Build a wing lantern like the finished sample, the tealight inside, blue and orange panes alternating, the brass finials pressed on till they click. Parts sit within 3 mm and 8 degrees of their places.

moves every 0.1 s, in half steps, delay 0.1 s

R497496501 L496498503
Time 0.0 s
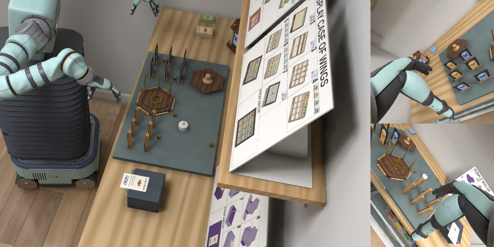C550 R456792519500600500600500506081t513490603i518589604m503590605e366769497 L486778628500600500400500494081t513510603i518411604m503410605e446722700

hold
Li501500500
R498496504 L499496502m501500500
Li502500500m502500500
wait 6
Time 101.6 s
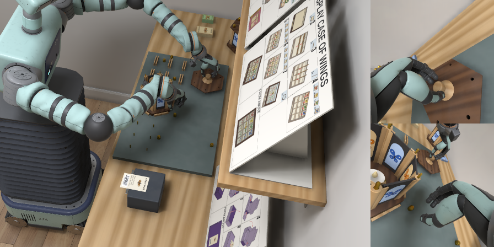C550 R522823543500600500576500565024t512521605i520558606m506558605e458773470 L558832599500600500402500482025t513479605i520443605m505442605e476767639

L496502498t500496500i500506500m500505500
Lt500501500i500506500m500505500
Lt500498499i500502499m500501499
Lt500497499m500500499
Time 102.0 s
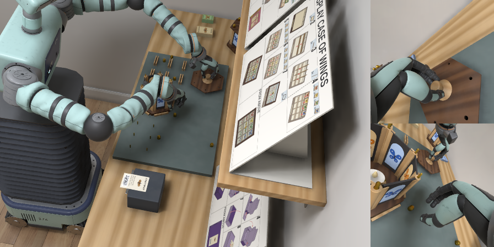C550 R522823543500600500576500565024t512521605i520558606m506558605e458773470 L558833599500600500402500482019t513479605i520448606m505447605e476768638

Li500499499
L497496501
hold
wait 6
L491478500
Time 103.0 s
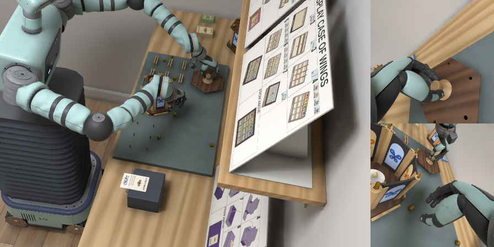C550 R522823543500600500576500565024t512521605i520558606m506558605e458773470 L558833599500600500402500482019t513478604i520447605m505445605e476768638

L481456493
L454428476
L426406460
L406394447500500500500
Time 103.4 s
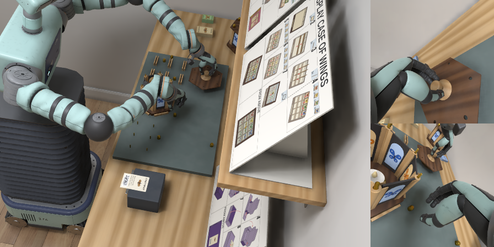C550 R522823543500600500576500565024t512521605i520558606m506558605e458773470 L552822596500600500402500482019t513477604i520447605m505445605e474757643

L394396440e479420505
L390420438e482430495
L390448438e486446484
L393474438e491456473
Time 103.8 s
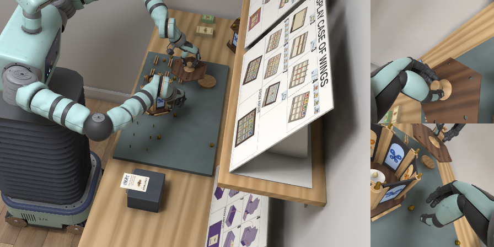C550 R521823543500600500576500565024t512521605i520558606m506558605e458773470 L529803583502600499402501482019t513477604i520446605m505445605e469742643

L397494442
L420500454
L444506469
L470506484
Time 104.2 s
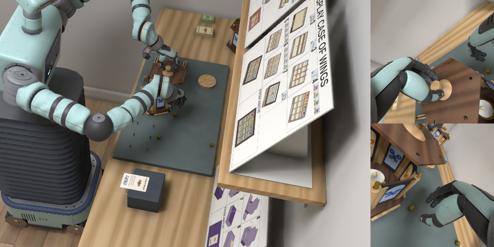C550 R522823543500600500576500565024t512521605i520558606m506558605e458773470 L510802572501600500402501482019t513477604i520447605m505445605e469736637

L488504496
L497500501499500502500
hold
hold
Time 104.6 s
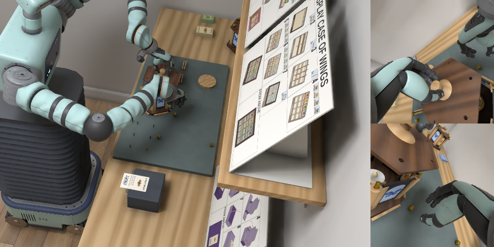C550 R522823543500600500576500565024t512521605i520558606m506558605e458773470 L508803571500600500402500482019t513477604i520447605m505445605e469736637

hold
L490496493
L483496485501500498500
L478496477503498499500
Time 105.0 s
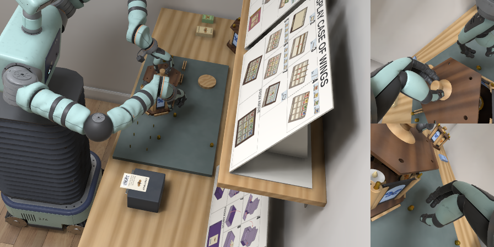C550 R522823543500600500576500565024t512521605i520558606m506558605e458773470 L507803570500600500402500482019t513477604i520447605m505445605e469735635

L476498476503498499500
L481502484
L489506490
L495510497
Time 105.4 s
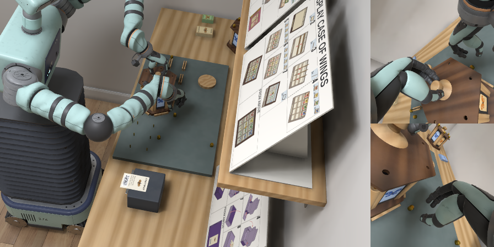C550 R521823543500600500576500565024t512521605i520558606m506558605e458773470 L503804565501600501402501481019t513477604i520447605m505445605e469734630

L496512500
L497514501t501498500i499502500
L497516501
hold
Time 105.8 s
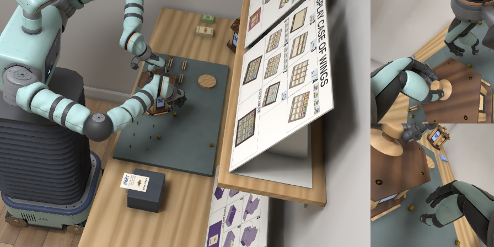C550 R522823543500600500576500565024t512521605i520558606m506558605e458773470 L503808565501600501402501481019t513477604i520447605m505445605e470736629

L497500501
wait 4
L499498502
hold
hold
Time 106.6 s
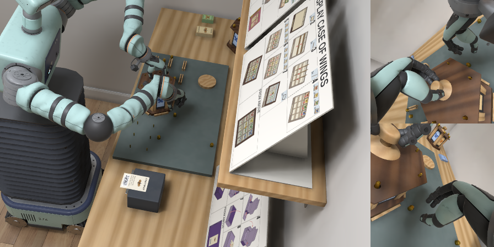C550 R521823543500600500576500565024t512521605i520558606m506558605e458773470 L503809565501600501402501481019t513478605i520447605m505445605e471737629

R499516511 L499498502i500501500
R503534520 L499500502t500499500i500501500
R504540522 Lt500501500i500499500m500499500
R502538522 L499494502t500502500i500498500m500498500
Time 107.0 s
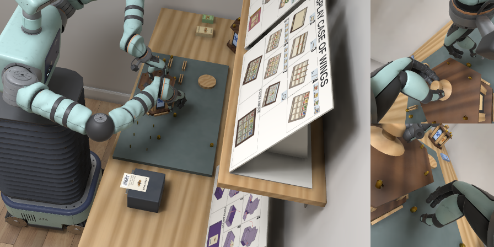C550 R522829546500600500576500565024t512521605i520558606m506558605e459777473 L503809565501600501402501481020t513478605i520447606m505445605e471737630

R500524513 L499478506t500502500i500497500m500497500
R499508506 L499462515501502498500t500503500i500497500m500497500
L506456546500510500500t500504500i500496500m500497500
L514458582500518500500t500502500i500495500
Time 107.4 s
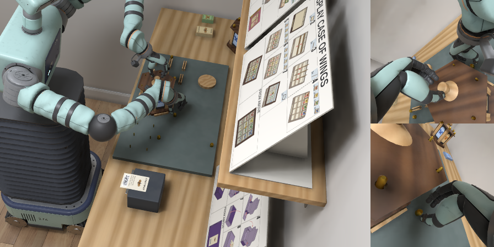C550 R523833548500600500576500565024t512521605i520558606m506558605e460779475 L504803570501600501401501485027t513481605i520443605m505441605e468734636

L519474607500522500500
L522494622499524502500m500499501
L525518626499526502500
L525542626500526500500m500499500
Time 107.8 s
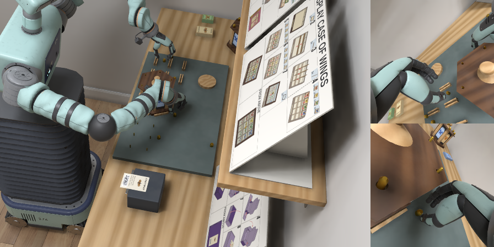C550 R523833548500600500576500565024t512521605i520558606m506558605e460779475 L509802595501600500400501503030t513482605i520439606m505440606e458741664

L524570623502526501500
L522590622502526501500
L522598622500526500500t499500500e453544552
L522594615500524500500e464530535
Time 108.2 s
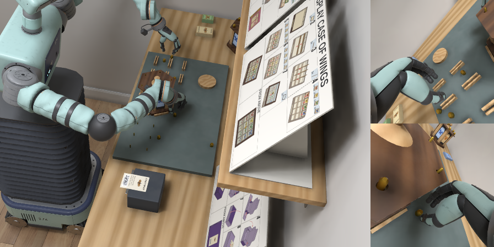C550 R523833548500600500576500565024t512521605i520558606m506558605e460779475 L514818619500600500402500520030t513482605i520439606m505439605e448751678

R496498498 L515572589501518498500
L511546557501512498500
L505522525500506500500
L500508504500502500500
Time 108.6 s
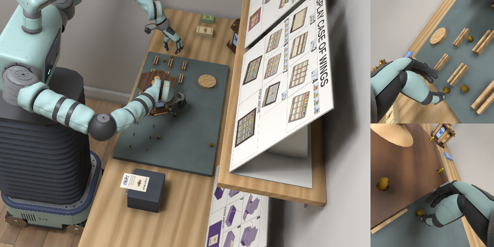C550 R523833548500600500576500565024t512521605i520558606m506558605e460779475 L518833637500600500405500532031t512482605i520439606m505439605e442756684

hold
hold
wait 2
L497496496
L497494494
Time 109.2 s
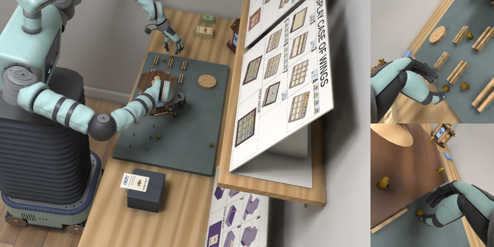C550 R523833548500600500576500565024t512521605i520558606m506558605e460779475 L518833637500600500405500533031t512482605i520439606m505439605e442756684

hold
hold
hold
R496508498t500506500i500494500m500495500 L499508497t500494500i500506500m500505500
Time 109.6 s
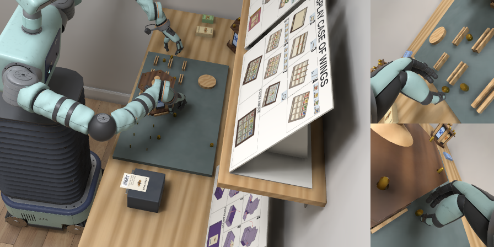C550 R523833548500600500576500565024t512521605i520558606m506558605e460779475 L518833637500600500405500533031t512482605i520439606m505439605e442756684

R496520498500502500500 L499522497
R498526499t500506500i500494500m500495500 L498528499500502500500t500494500i500506500m500505500
R498524499t500506500i500494500m500495500 L498526499t500495500i500506500m500505500
R496516498t500505500i500494500m500495500 L498516499t500495500i500506500m500505500
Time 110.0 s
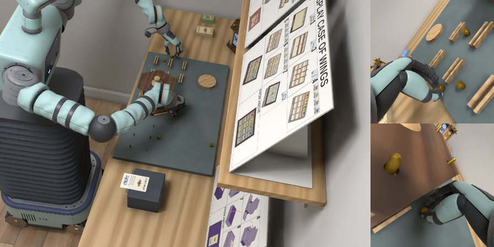C550 R523838548500600500577500564013t512527605i520552606m506553605e460782475 L518838636500600500406500534019t513476605i520445606m505445605e444758684

R496506498t500500499i499493500m500495500 L496506498t500495500i500506500m500505500
Rt500499499i499499499m500494500 Lt500494500i500506500m500505500
Rt501505498i499496498m499499499 Lt500496500m500505500
Rt501507499 Lt500500499i500501499m500505500
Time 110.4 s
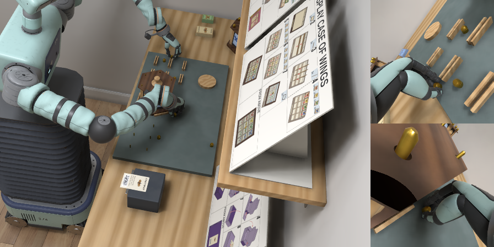C550 R523840548500600500577500564009t512526605i520548606m506547606e460783476 L518840636500600500406500534009t512472605i520451606m505450605e444760683

Rt501506499 Lt501495498i499504498m500501499
Li499503499
Lm500499499
hold
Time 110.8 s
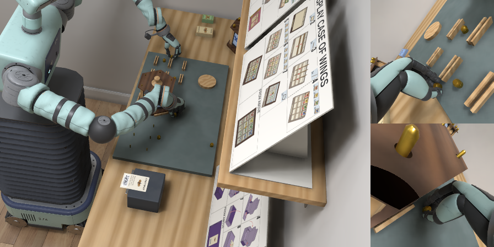C550 R523840548500600500577500564008t512528605i521548606m505549605e460783476 L518840636500600500406500534008t512472605i520452606m505451605e444760683

hold
R497480496 L499488497
R496458498 L499478497
R498430499 L497464494
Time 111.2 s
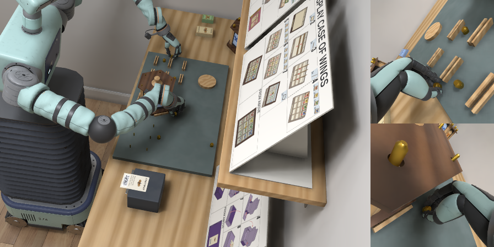C550 R523837548500600500577500564008t512528605i521548606m505549605e460782475 L518839636500600500406500533008t512471604i520452606m505450605e444759683

R497406501 L492450485500502500500
R495394502500502500500 L486444452500508500500
R488396505500508500500 L481444420500514500500
R475416518501526503500e503432513 L475444397500518500500
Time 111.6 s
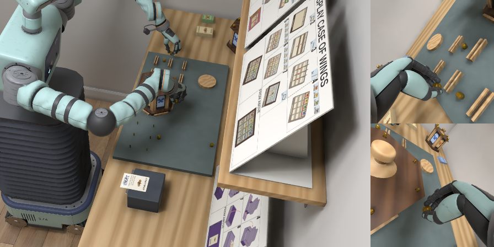C550 R522817549500600500578500563008t512528605i521548606m505549605e460772474 L517829629500600500407500537008t512471604i520452606m505450605e443756684

R464438531501542503500e504434522 L472442384500522500500
R464466531500542500500 L471442382500522500500
R470488523500532500500 L471444382499522502500e548476451
R483498511500518500500 L472444380499522502500e550472443
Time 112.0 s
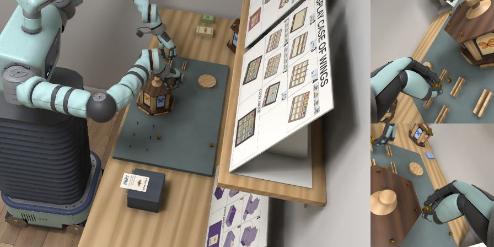C550 R516807555500600500592500540008t512528605i521548606m505549605e460759477 L511817604500600500414500551008t512471604i520452606m505450605e450752677

L473448387500520500500e546474443
L478460412500516500500
R498498499 L483472442498510499500
L490488472498506499500
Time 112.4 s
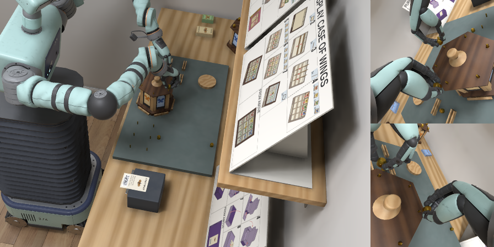C550 R515807555500600500594500535008t512528605i521548606m505549605e461758479 L506807582500600500422500563008t512471604i520452606m505450605e460746664

hold
L498500499
hold
hold
